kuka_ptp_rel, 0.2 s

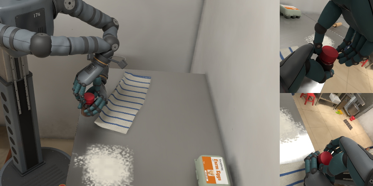R joints 93 -18 -103 60 -85 116 -8, 396 55 129, 0 0 -100, -11 -99 0, 39, tips 15 22 124, 21 74 125, 4 77 125, -13 74 122, -27 77 110. L joints 15 56 -51 119 32 -14 84, 388 37 72, 1 -87 -49, -100 0 -3, 28, tips 19 -24 123, 25 -65 124, 9 -69 124, -11 -44 56, -22 -42 50. Torso joints 791. Camera 1247 -625 1010, -52 59 -61, 71 70 8

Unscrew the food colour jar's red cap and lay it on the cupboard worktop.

R: PTP_REL {A1 -0.26, A2 2.58, A3 1.68, A4 9.65, A5 -7.44, A6 -0.76, A7 -7.79}
R: GRIP(21.5)
R: SET_thumb({thumb_x 1.2, thumb_y 7.2, thumb_z -2.2})
R: SET_index({index_x 0.0, index_y -4.5, index_z -1.0})
R: SET_middle({middle_x 0.0, middle_y -1.9, middle_z 0.0})
L: PTP_REL {A1 -0.07, A2 -0.12, A3 -0.05, A4 -0.19, A5 -0.07, A6 0.12, A7 -0.09}
L: GRIP(12.6)
SET_torso({t1 1.1})
